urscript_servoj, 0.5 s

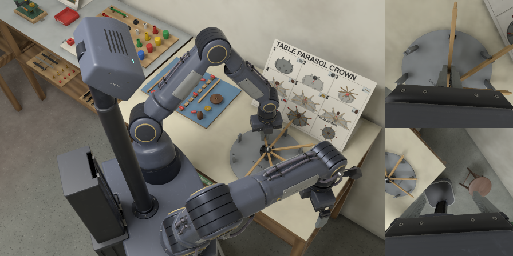R joints 1 7 6 100 -21 75 19, 404 -262 331, 0 0 -100, -15 -99 0, 110. L joints -14 50 -13 98 -18 36 97, 487 155 65, 0 1 -100, 97 -24 0, 7. Torso joints 588. Base. Camera 3 -648 1364, 15 59 -80, 94 -34 -8
servoj([0.0213, 0.1309, 0.1018, 1.7400, -0.3713, 1.3164, 0.3360]) # right
rq_move(0) # right
servoj([-0.2399, 0.8795, -0.2215, 1.7072, -0.3199, 0.6200, 1.6875]) # left
rq_move(239) # left
set_torso([0.588])
set_base([0.000, 0.000, 0.0000])

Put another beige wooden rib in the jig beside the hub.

servoj([-0.2378, 0.8881, -0.2228, 1.7057, -0.3199, 0.6135, 1.6876]) # left
rq_move(216) # left
set_base([0.000, 0.000, 0.0001])
